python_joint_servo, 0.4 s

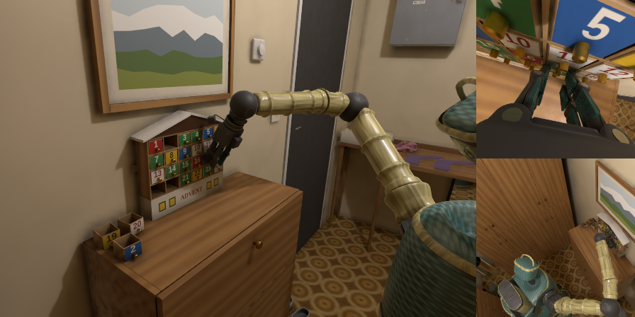R joints 144 45 58 106 -81 -80 70, 749 -245 146, 47 -15 -87, -29 -96 1, 29. Torso joints 387. Camera 368 634 468, 30 -90 -32, -94 -33 3
arm.servo_j([2.515, 0.778, 1.016, 1.852, -1.412, -1.394, 1.224])
arm.gripper.move(0.029)
torso.move(0.387)

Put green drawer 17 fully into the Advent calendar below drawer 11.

arm.servo_j([2.517, 0.787, 1.031, 1.882, -1.419, -1.404, 1.248])
